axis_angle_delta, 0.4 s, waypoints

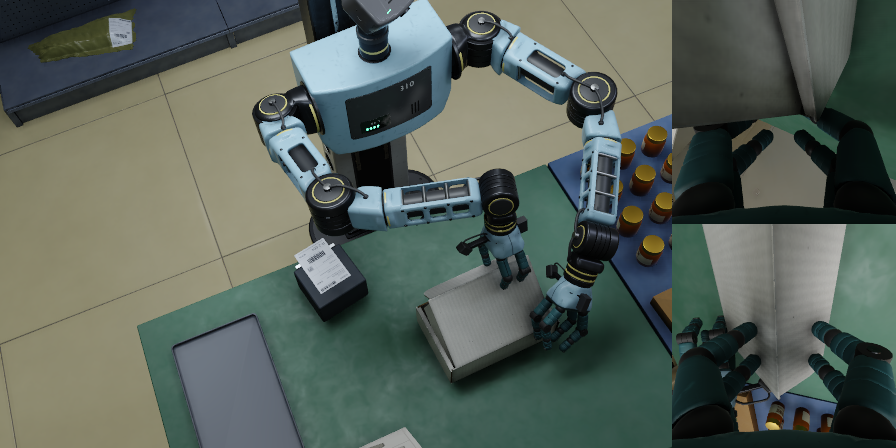R 526 54 932, 22 0 -97, -97 -2 -22, 50, tips 18 -32 131, 19 34 131, -19 34 131, -19 -32 130. L 675 85 857, 42 -57 -71, 28 82 -49, 21, tips 18 19 131, 19 -18 131, -19 -19 131, -19 19 131. Base. Camera 1106 -377 2368, -50 10 -86, 39 91 -12

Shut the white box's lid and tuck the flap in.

right position: 1.5 0.0 -3.1; rotation: 0.22 -0.98 0.01 0.4; gripper: 5.3; thumb: 0.0 -0.3 0.0; index: 0.0 0.1 0.0; middle: 0.0 0.1 0.0; ring: 0.0 -0.3 0.1
left position: 0.0 0.0 0.0; gripper: 2.1; thumb: 0.0 0.1 0.0; index: 0.0 -0.1 0.0; middle: 0.0 0.0 0.0; ring: 0.0 0.0 0.0
base: 0.0 0.0 0.0
